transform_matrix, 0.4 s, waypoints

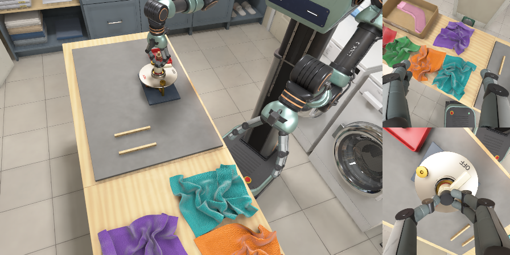R 413 -393 162, 0 0 -100, -31 95 0, 19, tips 0 -19 145, 12 16 146, -12 17 146. L 603 238 349, 58 0 -82, 0 -100 0, 126, tips 0 75 145, 12 -74 147, -12 -74 147. Base. Camera 1025 380 933, -47 -41 -78, -72 69 7
right matrix: -0.952 -0.307 -0.003 0.413 -0.307 0.952 0.001 -0.393 0.003 0.002 -1.000 0.162; gripper: 0.019; thumb: 0.000 -0.019 0.145; index: 0.012 0.016 0.146; middle: -0.012 0.017 0.146
left matrix: 0.815 0.001 0.579 0.603 -0.001 -1.000 0.002 0.238 0.579 -0.002 -0.815 0.349; gripper: 0.126; thumb: 0.000 0.075 0.145; index: 0.012 -0.074 0.147; middle: -0.012 -0.074 0.147
base: 0.000 0.000 0.000

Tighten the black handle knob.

right matrix: -0.836 0.549 -0.003 0.413 0.549 0.836 0.004 -0.393 0.005 0.002 -1.000 0.163; gripper: 0.004; thumb: 0.000 -0.009 0.141; index: 0.012 0.010 0.144; middle: -0.012 0.008 0.143
left matrix: 0.815 0.001 0.579 0.603 -0.001 -1.000 0.002 0.239 0.579 -0.002 -0.815 0.349
